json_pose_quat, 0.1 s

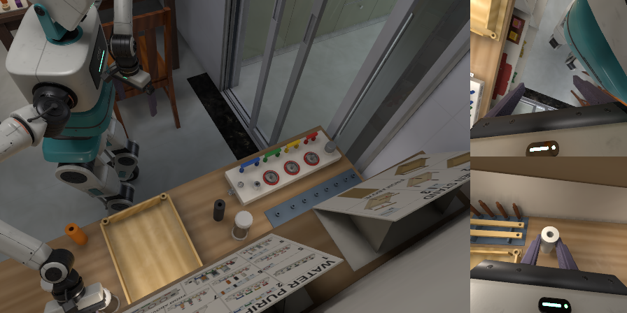R 196 -795 154, 24 -64 -73, -94 -35 0, 37. L 241 -40 228, 0 0 -100, -84 54 -1, 128. Base. Camera 464 -834 1164, 11 52 -85, 99 -6 9
{"right": {"position": [0.196, -0.795, 0.154], "rotation": [0.207, 0.765, -0.530, 0.302], "gripper": 0.037}, "left": {"position": [0.241, -0.040, 0.228], "rotation": [0.001, -0.482, 0.876, -0.002], "gripper": 0.128}, "base": [0.000, 0.000, 0.000]}

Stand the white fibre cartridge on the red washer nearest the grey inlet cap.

{"right": {"position": [0.233, -0.755, 0.176], "rotation": [0.192, 0.790, -0.492, 0.312], "gripper": 0.029}}
